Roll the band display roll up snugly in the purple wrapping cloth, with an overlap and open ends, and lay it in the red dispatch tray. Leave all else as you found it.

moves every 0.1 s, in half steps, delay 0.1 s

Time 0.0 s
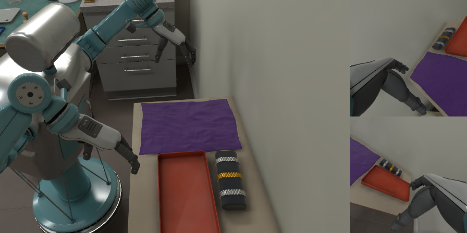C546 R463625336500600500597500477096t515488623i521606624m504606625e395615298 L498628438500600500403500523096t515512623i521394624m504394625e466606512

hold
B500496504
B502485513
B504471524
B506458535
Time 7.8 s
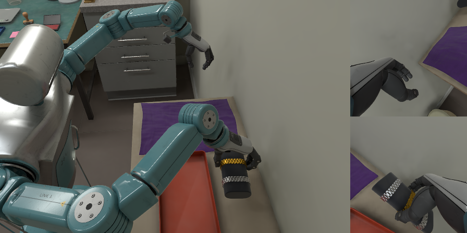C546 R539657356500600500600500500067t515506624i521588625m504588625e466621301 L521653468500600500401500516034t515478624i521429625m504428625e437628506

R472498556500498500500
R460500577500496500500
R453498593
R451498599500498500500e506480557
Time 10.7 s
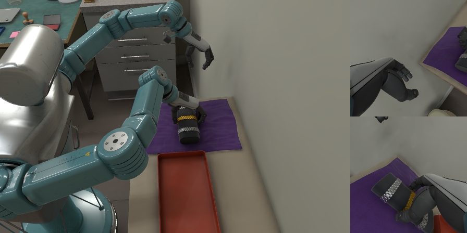C546 R509674414500600500600500505069t514505624i521588625m504589625e470624340 L521653469500600500401500516034t515478624i521429625m504428625e437628506

Rt500499500i500502500m500502500
R500500500t500499500i500502500m500502500
Rt500494500i500506500m500506500
Rt501494500i500506500
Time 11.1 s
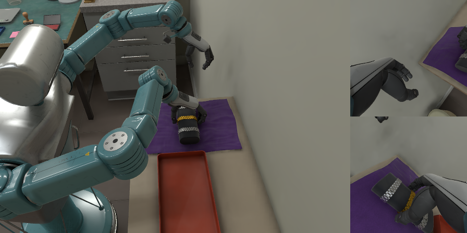C546 R509674414500600500600500505074t514502624i521591625m504592625e470624341 L521653469500600500401500516034t515478624i521429625m504428625e437628506

Rt501496500i500503500m500503500
hold
hold
Rt500501500
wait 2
R500488500
R500474500
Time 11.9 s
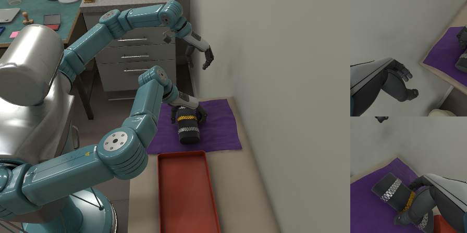C546 R509674414500600500600500505082t515498624i521595625m504596625e470624341 L521653469500600500401500516034t515478624i521429625m504428625e437628506

R502458498 L500500498
R506452496t500503500i500498500m500497500 L502502496
R519458489500496500500t500509500i500492500m500492500 L509504489
R529472482500494500500t500512500i500488500m500488500 L515508481
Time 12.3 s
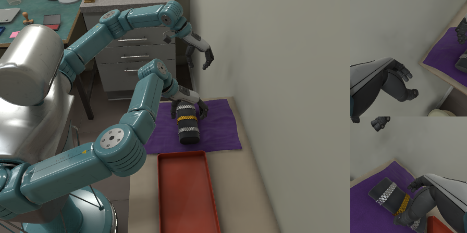C546 R509666414500600500600500505081t515499624i521595625m504595625e469621341 L521653468500600500401500516034t515478624i521429625m504428625e437628506

R540488477500494500500t500512500i500489500m500488500 L522514472
R546500473500494500500t500511500i500489500m500488500 L525516466
R550506471500492498500t500510500i500488500m500488500 L527516462
R550506470500492498500t500510500i500493500m500495500 L529518462
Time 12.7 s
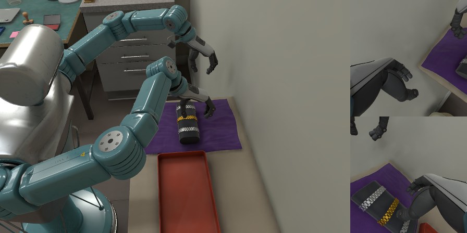C546 R517662409500600500600500510053t515512624i521581626m504581625e469620337 L525656463500600500401500516034t515478624i521429625m504428625e442628503

R550506470500492500500t500502500i500495500m500495500 L529518462e528498472
R550506471502492500500t500503500i500497500m500497500 L529516462e524492472
R550506471502492500500m500499500 L529516462e526498470
R550504471500492498500t501512498i500492498m500496499 L529516462
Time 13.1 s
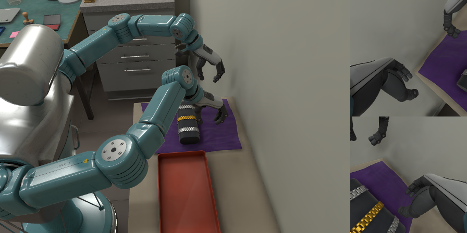C546 R528664403500600500599500516038t515519625i521573626m504573625e471623333 L531660455500600500401500516034t515478624i521429625m504428625e448628497

R550504471500492498500t500502500i500498500m500499500 L529518462
R548506471500492500500i500501500 L527516462500500498500
R546506473500492500500 L525516462
R542504477500492498500i500502500 L525514466
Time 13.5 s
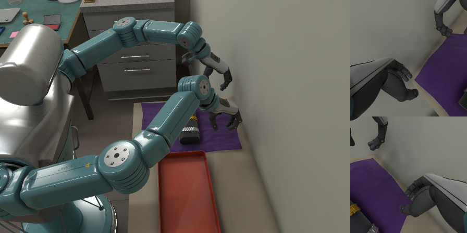C546 R539665397500600500598500522030t515524624i521569625m504571625e472626332 L537663446500600500401500516034t515478624i521429625m504428625e454629490

R531504480 L520512475
R521502487500498500500 L511506485
R510500495 L505502492
hold
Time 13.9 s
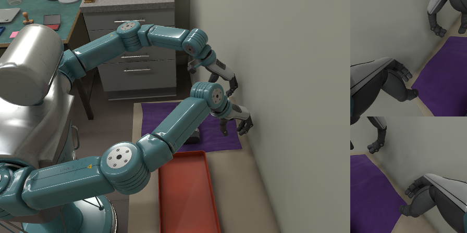C546 R546666393501600500597499525033t515523624i521571625m504571625e472628334 L542666441500600500401500516034t515478624i521429625m504428625e457630484

hold
hold
R498506500 L500508500
R498514500 L500516500
R498526500 L500526498
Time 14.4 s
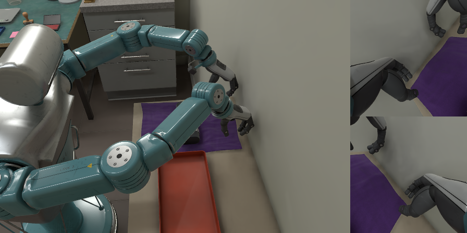C546 R546666393501600500597499526033t515523625i521571625m504571625e472628334 L542666440501600500401501516034t515478624i521429625m504428625e457630484

R496534500 L502532498
R496536500 L500534498
R496532500 L500532498
R498524500 L500524500
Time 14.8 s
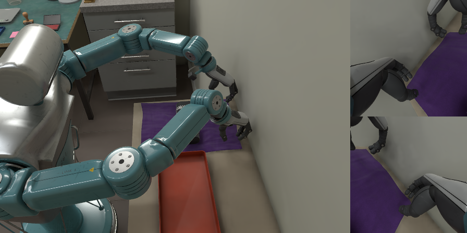C546 R545672392501600500597499525033t515523625i521571625m504571625e473631332 L542672440501600500401501516034t515478624i521429625m504428625e458633485

R498518500 L500518502e500500502
R500510500 L500512500
R500506500 L500506500
hold
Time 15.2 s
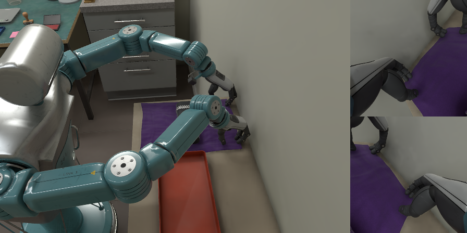C546 R545676392501600500597499525033t515523625i521571625m504571625e473633331 L542677440501600500401501516034t515478624i521429625m504428625e458634485

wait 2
R500504500 L500504500
R500506500 L500506500
hold
Rt500499500
